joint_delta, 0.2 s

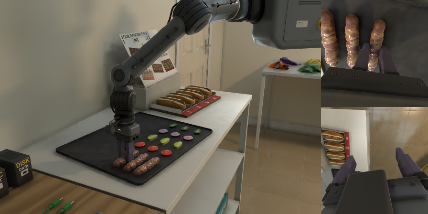R joints 160 26 -127 113 -68 55 -164, 391 -158 523, 0 0 -100, -50 -87 0, 94. L joints 90 132 -136 73 -45 12 -17, -123 728 27, 0 0 -100, 80 60 0, 26. Torso joints 638. Base. Camera -1075 874 529, 91 -26 -32, -28 -96 0

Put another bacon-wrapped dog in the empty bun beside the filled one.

L465510538529488501509498 B500500500
